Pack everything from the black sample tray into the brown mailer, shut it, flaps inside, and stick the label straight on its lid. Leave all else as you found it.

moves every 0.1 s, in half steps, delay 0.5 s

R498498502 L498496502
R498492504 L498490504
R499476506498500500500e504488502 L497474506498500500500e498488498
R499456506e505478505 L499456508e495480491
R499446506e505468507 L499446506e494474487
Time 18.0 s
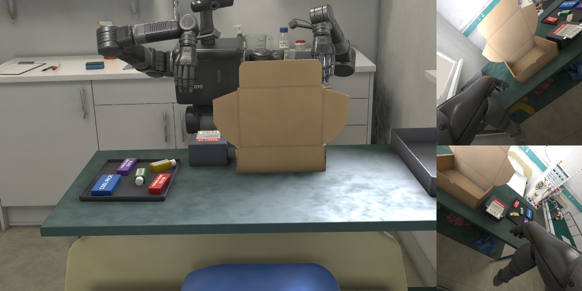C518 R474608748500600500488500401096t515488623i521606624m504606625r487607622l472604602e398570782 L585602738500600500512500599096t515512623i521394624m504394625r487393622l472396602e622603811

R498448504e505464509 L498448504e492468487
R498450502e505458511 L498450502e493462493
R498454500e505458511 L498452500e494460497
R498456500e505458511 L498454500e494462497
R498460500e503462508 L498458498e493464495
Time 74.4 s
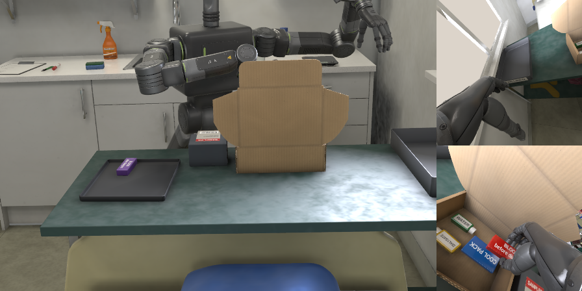C518 R528626674499600501501501400031t515522625i521569625m504568625r488567622l472565609e449588692 L634582759500600500456500590096t515512623i521394624m504394625r487393622l472396602e625589835

hold
R498516502
R498550502
R496576501
R496580499
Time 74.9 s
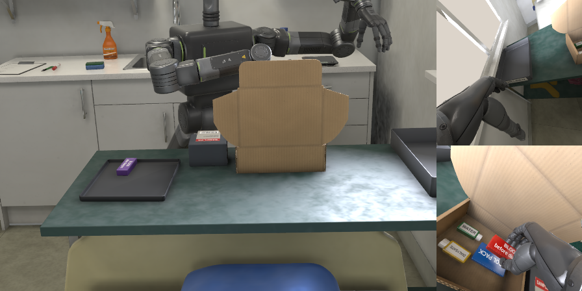C518 R534626674500600500495500400031t515522625i521569625m504568625r488567622l472565609e457588693 L634582759500600500456500590096t515512623i521394624m504394625r487393622l472396602e625588835

R496564499e498528504
R498544502
R498524502
R498510502
hold
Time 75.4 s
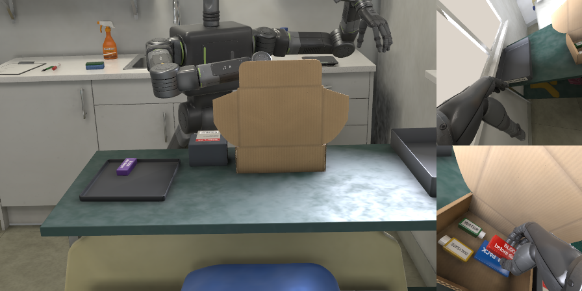C518 R534634674500600500495500400031t515522624i521568625m505568625r487568622l472565609e456593694 L634582759500600500456500590096t515512623i521394624m504394625r487393622l472396602e625588835

hold
Rt500515497i500495499r500497499
Rt500512498i500496500m500496499
Rt500504500i500499500m500499500r500499500
Rt500499500i500500499m500501500r500501500l500501500
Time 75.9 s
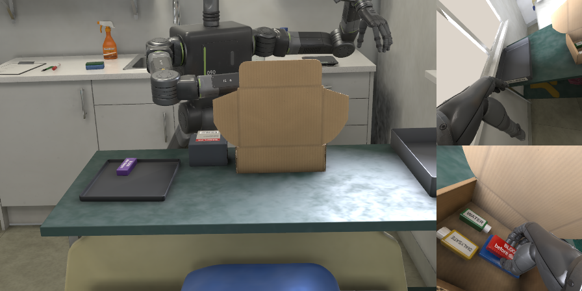C518 R534645674500600500495500400031t515522624i521568625m505568625r487568622l472565609e456597694 L634582759500600500456500590096t515512623i521394624m504394625r487393622l472396602e625588835

Rt499499500i500501500m500501500r500502500l500502500
Rt499499500i500502500m500502500r500503500l500503500
Rt500498500i500503500m500503500r500503500l500503500
Rt500495500i500506500m500507500r500507500l500507500
Rm500507500r500509500l500512500
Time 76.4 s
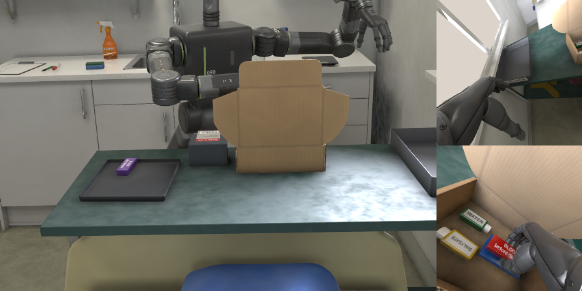C518 R534645674500600500495500400032t515521625i521569625m505568625r487567622l472565609e456597694 L634582759500600500456500590096t515512623i521394624m504394625r487393622l472396602e625588835

Rt500497500i500505501r500507500
Rm499503500
hold
Rt500501500
R498496500
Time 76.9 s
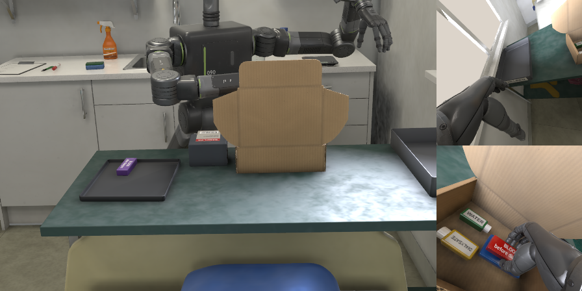C518 R534645674500600500495500400040t515518625i521573625m505572625r487572622l472570609e456597694 L634582759500600500456500590096t515512623i521394624m504394625r487393622l472396602e625588835

R498482500
R498462502
R496434501
R492418501
R472422500500494500500e473458490
R446440499500484500500
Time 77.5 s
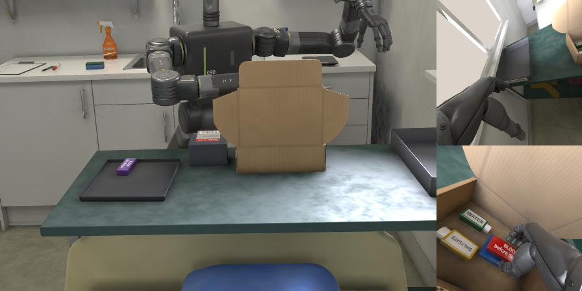C518 R534645674500600500495500400048t515516625i521578626m504578626r487579622l472580609e456597694 L634582759500600500456500590096t515512623i521394624m504394625r487393622l472396602e625588835

R414466497500474500500
R396484497500468500500
R385496497500466500500
R387496500500466500500e360496524
R387498500502466500500e358494538
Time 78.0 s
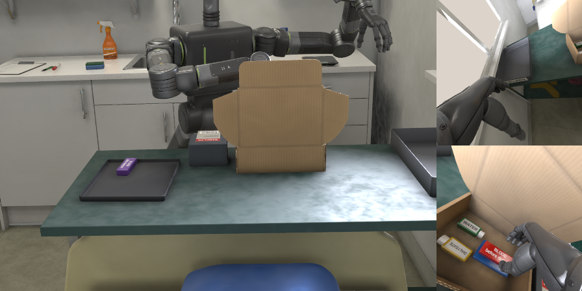C518 R533631674500600500497500400047t515516625i521578626m504578626r487579622l472580609e454591693 L634582759500600500456500590096t515512623i521394624m504394625r487393622l472396602e625588835

R387496500502466500500e356492552
R385498499500466500500
R385496497500466500500
R386498495500464500500
R390498494502464500500
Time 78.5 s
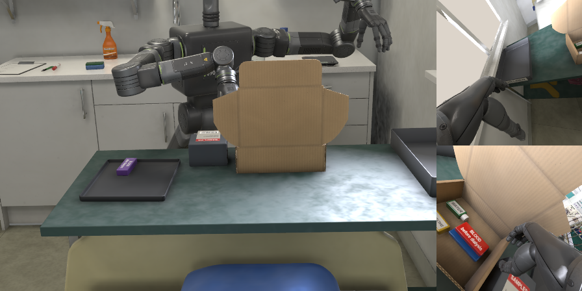C518 R508626673500600499522499403047t515516625i521578626m504578626r487579622l472580609e424589695 L634582759500600500456500590096t515512623i521394624m504394625r487393622l472396602e625589835

R398498495500464500500
R402498491500462500500
R403498489500460500500
R405500490500462500500
R409504490500462500500
